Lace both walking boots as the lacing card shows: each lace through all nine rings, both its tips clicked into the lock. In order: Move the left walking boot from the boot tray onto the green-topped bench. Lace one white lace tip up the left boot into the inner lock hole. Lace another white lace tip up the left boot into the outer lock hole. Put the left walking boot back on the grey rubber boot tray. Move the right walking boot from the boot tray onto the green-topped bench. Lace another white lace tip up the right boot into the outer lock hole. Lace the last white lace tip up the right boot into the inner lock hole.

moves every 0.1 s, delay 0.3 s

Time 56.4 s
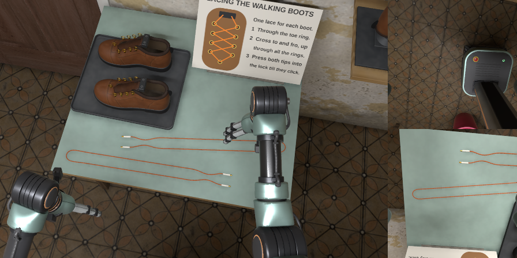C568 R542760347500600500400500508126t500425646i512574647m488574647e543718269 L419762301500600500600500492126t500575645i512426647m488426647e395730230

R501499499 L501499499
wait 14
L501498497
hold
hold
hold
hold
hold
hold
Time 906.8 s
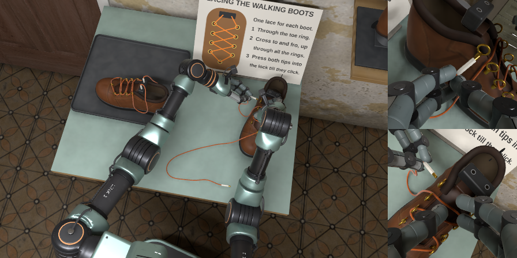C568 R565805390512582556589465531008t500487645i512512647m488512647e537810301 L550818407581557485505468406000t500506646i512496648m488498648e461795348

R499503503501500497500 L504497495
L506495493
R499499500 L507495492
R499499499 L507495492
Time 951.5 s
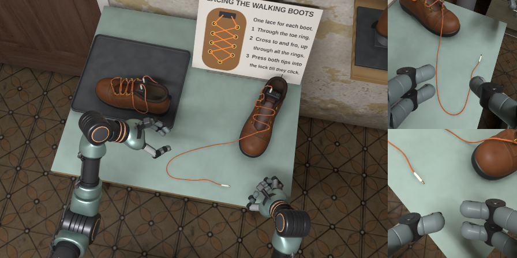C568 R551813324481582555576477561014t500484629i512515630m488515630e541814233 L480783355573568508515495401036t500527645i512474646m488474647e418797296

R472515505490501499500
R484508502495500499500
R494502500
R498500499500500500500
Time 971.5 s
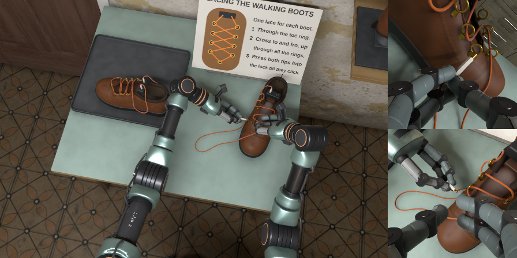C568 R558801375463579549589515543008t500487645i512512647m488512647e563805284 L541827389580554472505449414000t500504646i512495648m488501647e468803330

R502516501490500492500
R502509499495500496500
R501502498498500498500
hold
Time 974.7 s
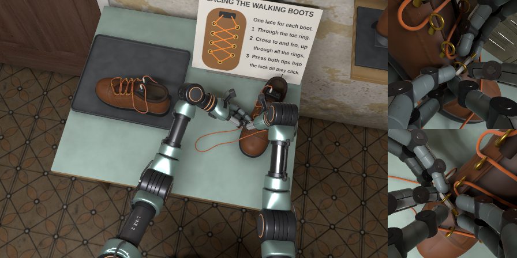C568 R556820381485595527593505536008t500487645i512512646m488512647e557788290 L548824385581555479507456411000t500504646i512495648m488501647e471810326

Rt500505500i500495500m500494500
Rt500500499i500500499m500494500
Rt500499499i500500499m500494499
Rt500505498i500496498m500497498
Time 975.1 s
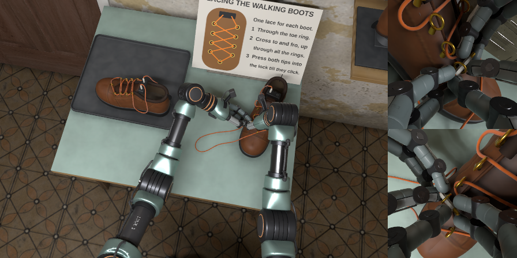C568 R556820381485595527593505536000t500491646i512509647m488507647e557788290 L548824385581555479507456411000t500504646i512495648m488501647e471810326

Rt500509497i500493498m500497497
Rt500510497i500492498m500497498
hold
hold
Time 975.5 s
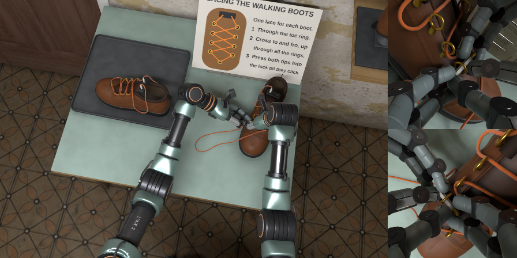C568 R556820381485595527593505536000t500492645i512508646m488502646e557788290 L548824385581555479507456411000t500504646i512495648m488501647e471810326

Rm500496498
hold
hold
hold
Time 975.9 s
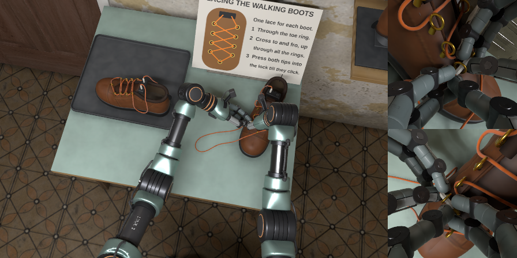C568 R556820381485595527593505536000t500493646i512507647m488502646e557788290 L548824385581555479507456411000t500504646i512495648m488501647e471810326

Li500508496m500505497
Lt500495496i500505497m500501498
Lt500502498i500499498m500495499
Lt500507499i500496499m500491500
Lt500508500i500495500m500491501
Lt500507501i500495501
Li500497500
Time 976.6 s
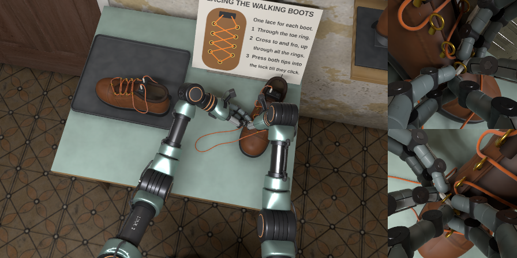C568 R556820381485595527593505536000t500493646i512507647m488502646e557788290 L548824385581555479507456411000t500505645i512495646m488499645e471810326

Lt500501500i500499500
Lt500499500
R502498497 L497498499
R504497497 L494496500i500501500
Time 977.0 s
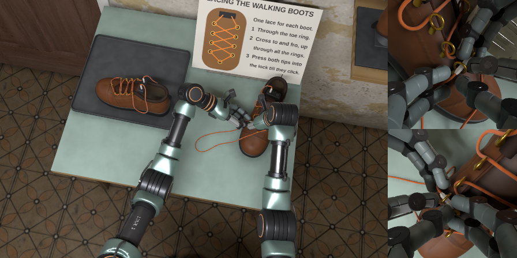C568 R556820381485595527593505536000t500493646i512507647m488502646e558788290 L548824385581555479507456411005t500512645i512490647m488491647e471810326

R507495496 L489494502
R508493496 L486493503t500504500i500496500m500495500
R508493496 L485493502t500513500i500487500m500487500
R505493496 L489494501t500515500i500485500m500484500
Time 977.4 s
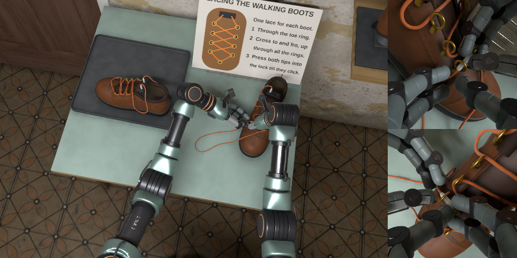C568 R558819381485595527593505536000t500493646i512507647m488502646e558788290 L547824386581555479507456411004t500511645i512490647m488491647e470810326

R503495497 L493496500t500512500i500488500m500488500
hold
hold
hold
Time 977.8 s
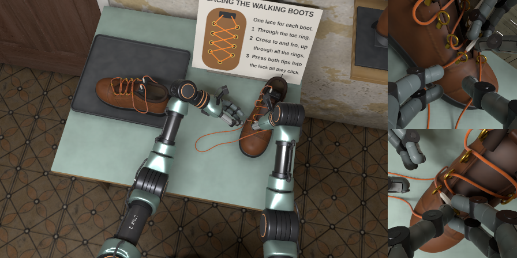C568 R560817380485595527593505536000t500493646i512507647m488502646e559788289 L542822387581555479507456411024t500521646i512480647m488481647e468810327

hold
R501497497
R502494496
R504492495
R505491494
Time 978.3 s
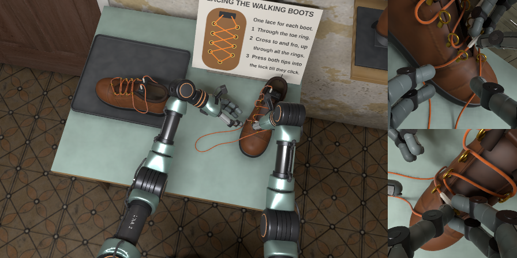C568 R560817380485595527593505536000t500493646i512507647m488502646e560788289 L541821388581555479507456411036t500527646i512474647m488474647e467810328

R504492495
R503494496
hold
R501498498
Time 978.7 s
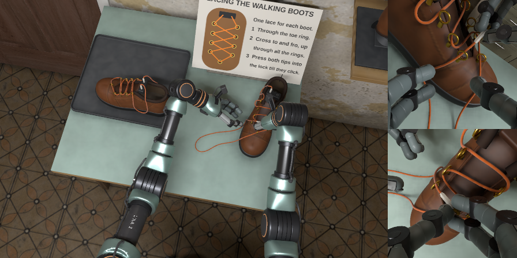C568 R562814378485595527593505536000t500493646i512507647m488502646e560788289 L541821388581555479507456411036t500527646i512474647m488474647e467810328

hold
hold
R501497498501500501500 L501496498505501501500
R502496497502501503500 L503493498510502501500
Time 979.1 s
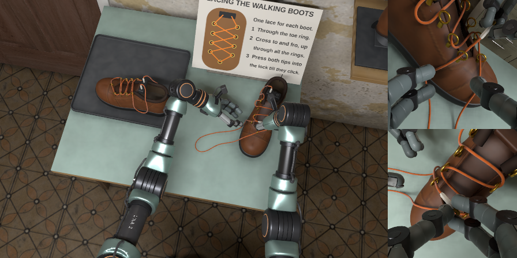C568 R562813378485595527593505536000t500493646i512507647m488502646e561788289 L541821388581555479507456411036t500527646i512474647m488474647e467810328

R503495496505503508500 L505488496517504500500
R504496496508504513500 L507485495523506500500
R504498496511506519500 L508482494527508501500
R503500496513508523500 L509482494528508501500
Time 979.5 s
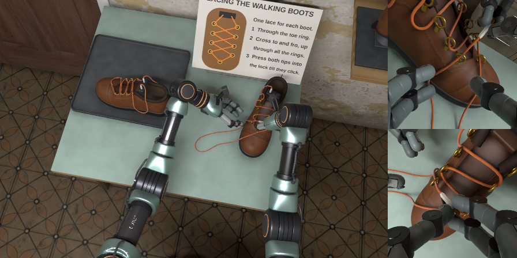C568 R563812378481593530594508534000t500493646i512507647m488502646e562791289 L542819387580557484504468405036t500527646i512474647m488474647e468812326

R502502496513508523500 L509483495528507501500
R501503496511507521500 L510483495527507500500
R500501497508504515500 L511488495521506500500
R500500498505502509500 L512494495515504500500
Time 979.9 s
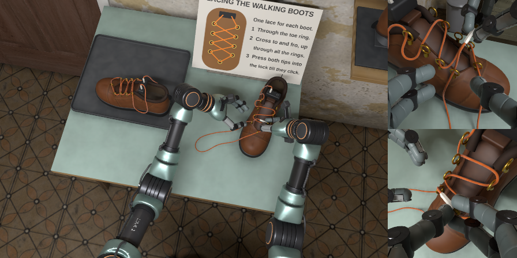C568 R564811377460577550591529528000t500493646i512507647m488502646e567807283 L545812386580560499494507400036t500527646i512474647m488474647e471816323

L513501496507502500500
L514504497
L513505497
L511504497
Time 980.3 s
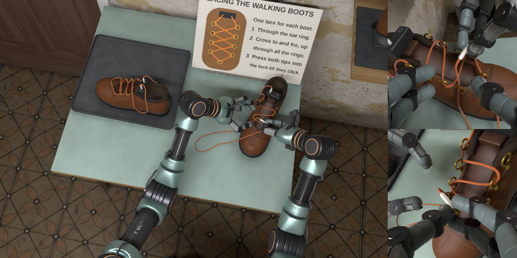C568 R564812376452566557588540527000t500493646i512507647m488502646e569814279 L550809384580559508488529405036t500527646i512474647m488474647e474818320

L507503497
R499499499 L504501498
hold
hold
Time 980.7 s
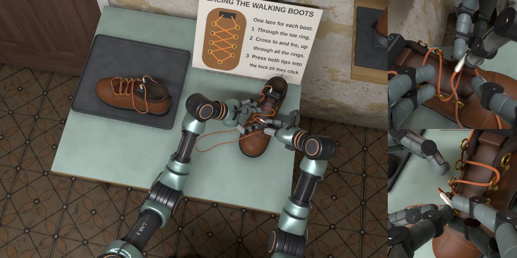C568 R564812376452566557588540527000t500493646i512507647m488502646e569814279 L555812383581559507487529405036t500527646i512474647m488474647e478819318

hold
hold
R500499499
R500499500 L499499499
L499499500
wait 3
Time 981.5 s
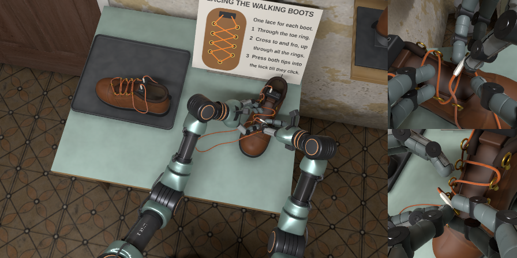C568 R563812377452566557588540528000t500493646i512507647m488502646e569814279 L555812383581559508488529405036t500527646i512474647m488474647e478819317

Lt500492500i500509500m500509500
Lt500498500i500502500m500502500
L500498499500501500500t500495499i500504499m500504499
L500498500500501499500t500495500i500506500m500505500
Lt500495500i500505500m500505500
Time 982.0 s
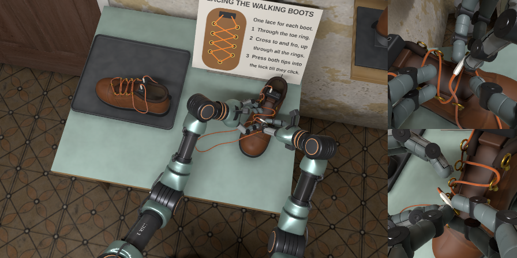C568 R563812377452566557588540528000t500493646i512507647m488502646e569814279 L555812383581559508487529405029t500524646i512477647m488478647e478819317

Lt500496500i500504500m500504500
Lt500495500i500505500m500505500
L500499499i500505500m500505500
Lt500496500i500505500m500505500
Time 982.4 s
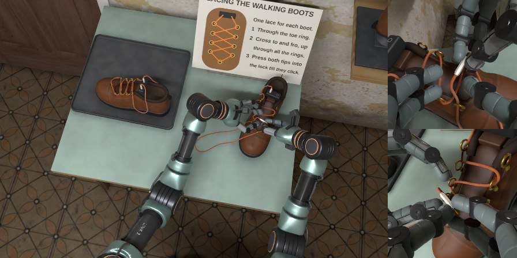C568 R563812377452566557588540527000t500493646i512507647m488502646e569814279 L556812384581558507487529405019t500518645i512483647m488483647e478818318

Lt500495500i500505500m500505500
Li500505500m500505500
Lt500495500i500505500m500505500
Lt500495500i500505500m500505500
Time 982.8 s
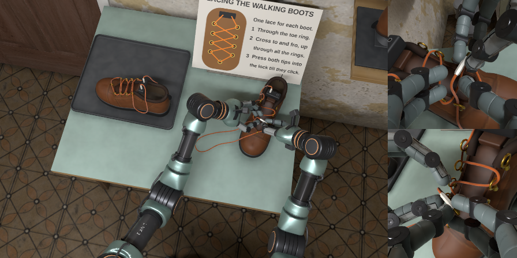C568 R563812377452566557588540528000t500493646i512507647m488502646e569814279 L556812384581558507487529405010t500514645i512488647m488487647e478818318

Rt500506497i500495498m500497499 Lt500495500i500505500m500505500
Rt500502499i500498499m500499499 Lt500495500i500505500m500505500
Rt500499500i500501500m500501500 Lt500495500i500506500m500506500
Rt500498500i500502500m500502500 Lt500494499i500506499m500506499
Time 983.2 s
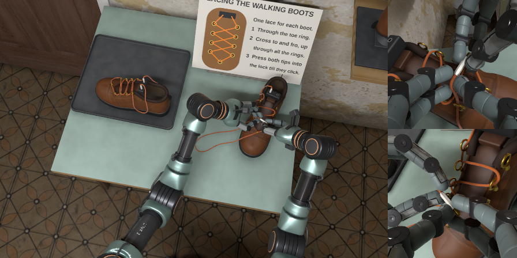C568 R563812377452566557588540528000t500493646i512507647m488502646e569814279 L556812384581558507487529405000t500508646i512493647m488493647e478818318

Rt500497500i500503500m500503500 Lt500495498i500505498m500504498
Rt500496500i500504500m500505500 Lt500492497i500507497m500507497
Rt500495500i500505500m500508501 Lt500493497m500506497
Ri500502500
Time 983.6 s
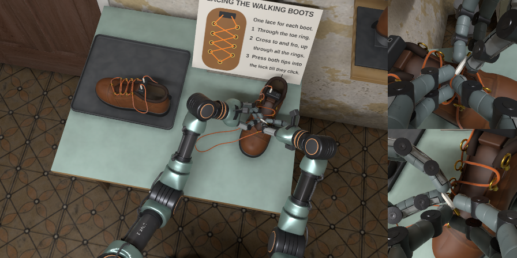C568 R563812377452566557588540528000t500491646i512510647m488504646e569814279 L556812384581558507487529405000t500507647i512495648m488495648e478818318

hold
Rm500502500
hold
R501498497m500501500
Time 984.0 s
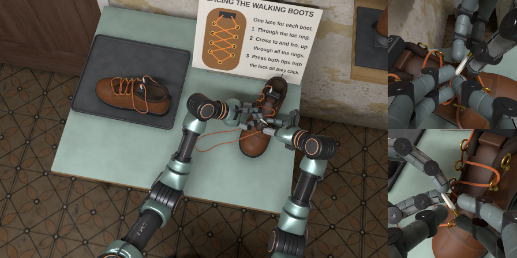C568 R563812377452566557588540528009t500486646i512513647m488512647e569814279 L556812384581558507487529405000t500507647i512495648m488496648e478818318

R504498495 L500499499499499501500
R509498494502499500500 L500498498497496503500
R513500494504496499500t500501500i500499500 L500497498496492506500
R518506497509490498500 L500496497493486510500
R522513502514484497500 L500496497490481513500
R525517506518482496500 L500495498488478515500t500493497
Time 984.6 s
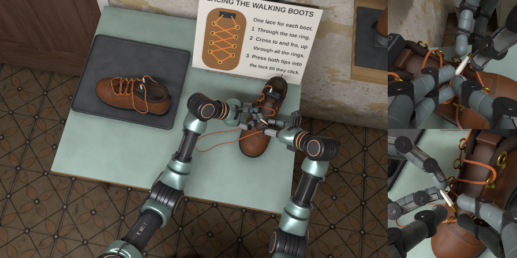C568 R566811375451565558587539529009t500486646i512513647m488512647e571815278 L555812383579561508490526404000t500507647i512495648m488496648e480817317

R525516507520483496500 L500495498488478516500
R519512505516488497500 L500495498488478517500i500507497
R512507502511493498500 L500495498488478517500t500492496m500507497
R506501501 L500495498489479516500t500492497m500506498
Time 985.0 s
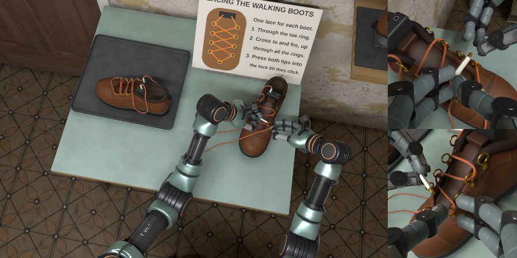C568 R575817376442557559580525554008t500487646i512512647m488512647e581815274 L555811383562576518513513402000t500507647i512495648m488496648e489811316

R502500499502499499500 L500498499491481514500t500493497
R499498499 L502503501493486510500
R498499499 L503508503495491506500
L504509503m500505498
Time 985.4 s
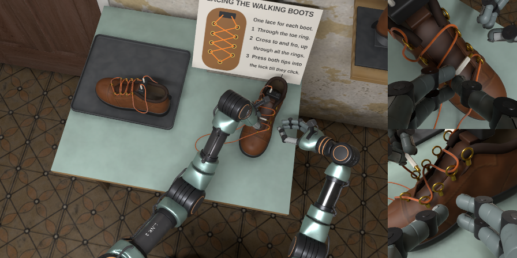C568 R580820377438550560575515564008t500487646i512512647m488512647e584815273 L555810383539590520537505407000t500507647i512495648m488496647e495801316

L504508502
L502505500500500500500
hold
L500499499
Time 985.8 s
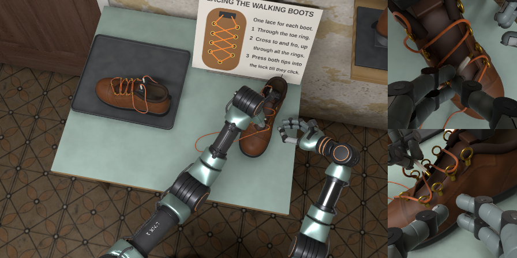C568 R580820377438551560575515565008t500487646i512512647m488512647e584815273 L556813384526595518550503413000t500507647i512495648m488496648e497793317

hold
hold
hold
hold
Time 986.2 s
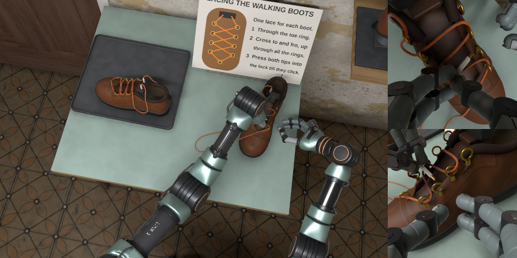C568 R580820377438551560575515565008t500487646i512512647m488512647e584815273 L557814384526595518550503413000t500507647i512495648m488496648e497793317

hold
R498499499
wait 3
R497500499 L499499498501502500500
R494501500499501500500 L499499498502503500500
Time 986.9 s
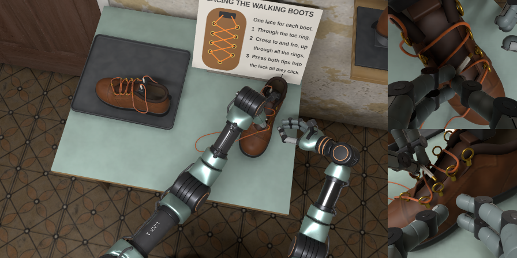C568 R579820377438551560575515565008t500487646i512512647m488512647e584815273 L557814384526595518550503413000t500507647i512495648m488496648e497793317

R492501500498502500500 L499500498502505499500
R493500500 L500500498502506499500
R496500499 L503501497502505500500
R498500499500501500500 L507502497
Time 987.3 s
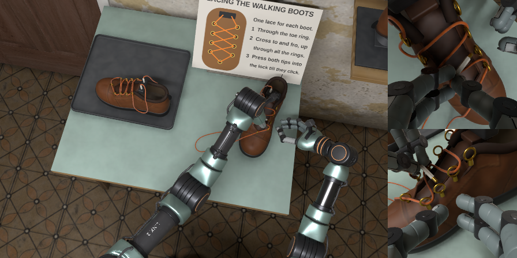C568 R578820378439551560575515564008t500487646i512512647m488512647e583815273 L557814384526595519547504412000t500507647i512495648m488496648e498793317

L509503497
R498499500 L509503498
R496500501 L508503498500500499500
R494501503 L508503498
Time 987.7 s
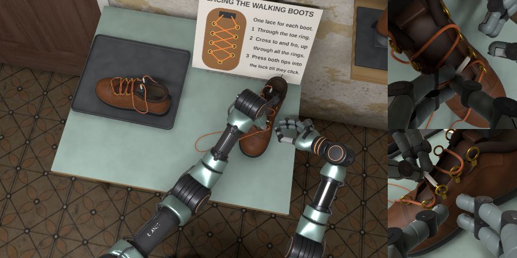C568 R577821378440552561577516562008t500487646i512512647m488512647e581816273 L560816383528594519542506409000t500507647i512495648m488496648e498794316

R493502503 L507502497
R493501503 L506502497
R495501502
R497500501
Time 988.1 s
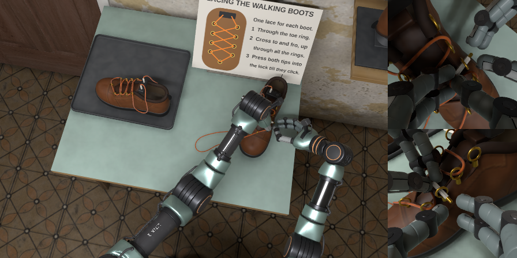C568 R575822379440552561577516562008t500487646i512512647m488512647e580816274 L564817383528594519542505409000t500507647i512495648m488496648e499793315

hold
L499499499
hold
Rt500499500
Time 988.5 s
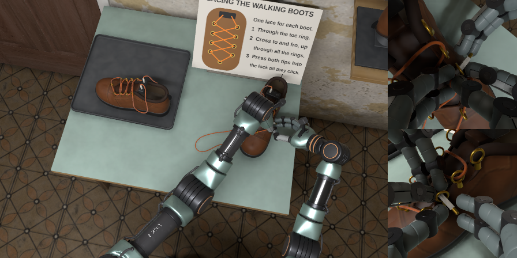C568 R574822380440552561577516562008t500487646i512512647m488512647e579816275 L565818382528594519542505409000t500507647i512495648m488496648e500792315

hold
hold
L498499499
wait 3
R498498499500501498500
R498498499500501497500
R498498499500502496500
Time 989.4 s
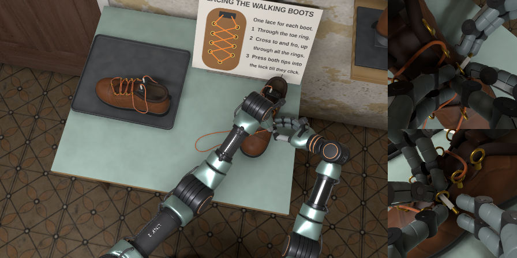C568 R574822380440552561577516562008t500487645i512512647m488512647e579816274 L564818383528594519542505409000t500507647i512495648m488496648e500792315

R498498499500502496500
hold
hold
R499499499499500499500
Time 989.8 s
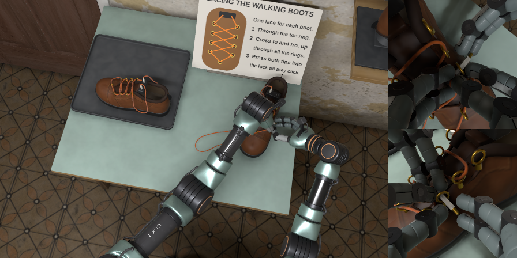C568 R574822380443554562579513561008t500487645i512512647m488512647e578816275 L564818382528594519542505409000t500507647i512495648m488496648e500792315

hold
R499499500500500498500
hold
R499499499500500499500
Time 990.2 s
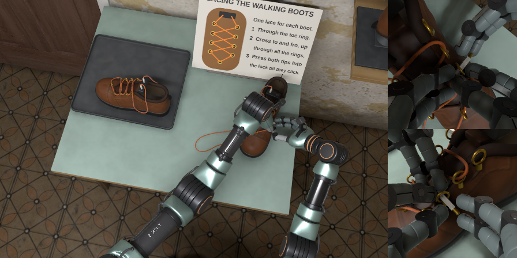C568 R574822380445556562579512560008t500487645i512512647m488512647e577817275 L564818382528594519542505409000t500507647i512495648m488496648e500792315

Rt500499500
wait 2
Rt500504501i500494500m500495500
hold
Rt500505500i500494499m500495500
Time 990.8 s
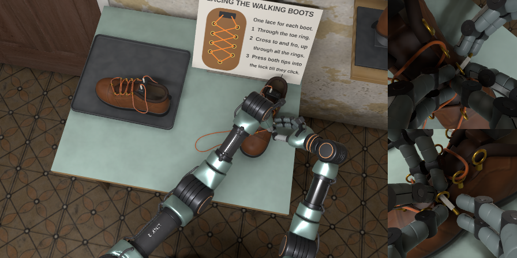C568 R574822380446557562579511560008t500487645i512512647m488512647e577816275 L564818382528594519542505409000t500507647i512495648m488496648e500792315

Rt500506500i500494500m500494500
R499500500t500501500i500499500m500495500
Ri500499499m500494499
Rt500504498i500495498m500499499
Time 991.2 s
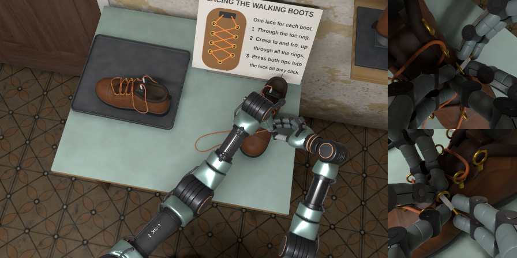C568 R574822380445557562579511560000t500491646i512507647m488507647e577816275 L564818382528594519542505409000t500507647i512495648m488496648e500792315

Rt500507497i500493497m500498498
Rt500511496i500491497m500496498
Rt500510496 Lt500494497i500505497m500504498
Lt500498498i500501498m500500499
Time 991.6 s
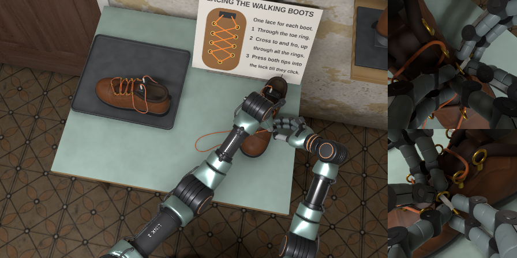C568 R574822380445557562579511560000t500491646i512507647m488503646e577816275 L564818382528594519542505409000t500507647i512495648m488496648e500792315

Lt500503499i500497499m500495499
Lt500504499i500495499m500494499
Lt500504500m500494500
Lt500503500i500496500m500496500
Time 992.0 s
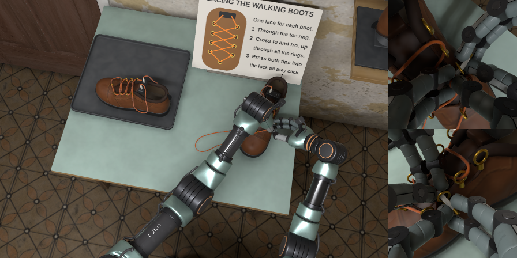C568 R574822380445557562579511560000t500492646i512506647m488501646e577816275 L564818382528594519542505409000t500507646i512494647m488496647e500792315

Lt500501500i500499500m500498500
hold
R501500500
R504501500 Lm500501500
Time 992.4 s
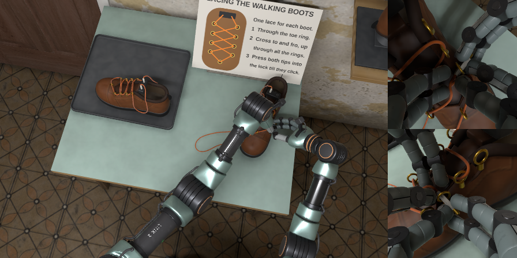C568 R574822380445557561579511560000t500492646i512506647m488501646e577816275 L564818382528594519542506409005t500511646i512490647m488490646e500792315

R508501500
R511501499
R511500498
R509499499
R506498499
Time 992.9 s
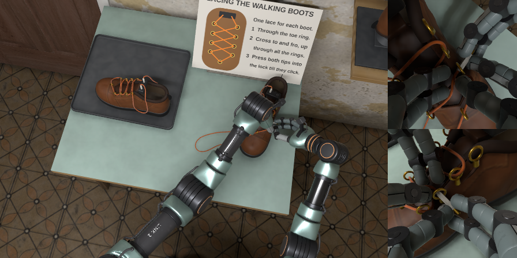C568 R576823380445557562579511560000t500493646i512507648m488502646e579816275 L564818383528594519542505409004t500511646i512490647m488490646e500792315

hold
hold
hold
hold
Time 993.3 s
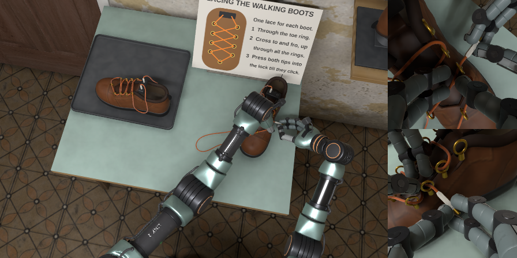C568 R580823380445557562579511560000t500493646i512507648m488502646e581815274 L564818383528594519542505409004t500511646i512490647m488490646e500792315

R501498499 L497496498
R503496499 L495493498
R506494498 L493488497
R507492497499501500500 L492485497501501500500t500504500i500496500m500495500
R505488495495505501500 L492483497503505498500t500512500i500487500m500487500
